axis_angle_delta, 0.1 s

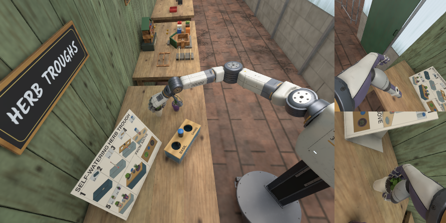R 561 -681 101, 0 -36 -93, 100 2 0, 52, tips 15 15 124, 21 81 125, 4 81 125, -13 76 122, -27 78 109. L 559 157 314, 51 -77 -39, -80 -59 11, 96, tips 15 12 123, 21 -106 124, 4 -106 125, -13 -107 122, -28 -104 102. Camera 724 -16 859, -20 -62 -76, -91 40 -8

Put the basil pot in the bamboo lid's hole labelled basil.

right position: 0.1 3.6 5.0; rotation: -0.34 -0.01 -0.94 0.8; gripper: 3.7; thumb: 0.1 1.2 -0.2; index: 0.0 -0.7 -0.1; middle: 0.0 -0.5 -0.1; ring: 0.0 0.0 0.0; little: 0.0 0.0 0.0
left position: 0.0 0.1 0.0; rotation: -0.28 -0.11 0.95 0.1
